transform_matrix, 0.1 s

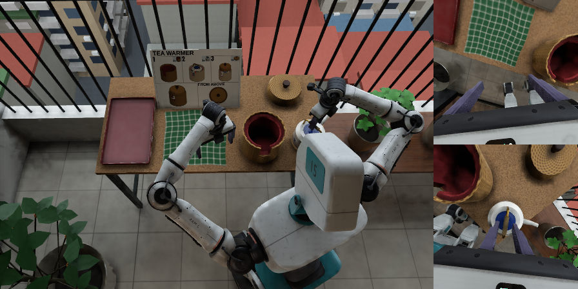R 378 -332 176, 0 0 -100, 25 -97 0, 37. L 451 119 239, 0 0 -100, 0 -100 0, 128. Base. Camera -9 341 1335, 38 -19 -90, -46 -89 -1
right matrix: 0.967 0.253 -0.002 0.378 0.253 -0.967 -0.001 -0.332 -0.002 0.001 -1.000 0.176; gripper: 0.037
left matrix: 1.000 0.001 0.001 0.451 0.001 -1.000 0.000 0.119 0.001 0.000 -1.000 0.239; gripper: 0.128
base: 0.000 0.000 0.000

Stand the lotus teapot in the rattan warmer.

right matrix: 0.967 0.253 0.000 0.378 0.253 -0.967 0.000 -0.332 0.000 0.000 -1.000 0.157
left matrix: 1.000 0.002 0.001 0.451 0.002 -1.000 0.000 0.119 0.001 0.000 -1.000 0.239
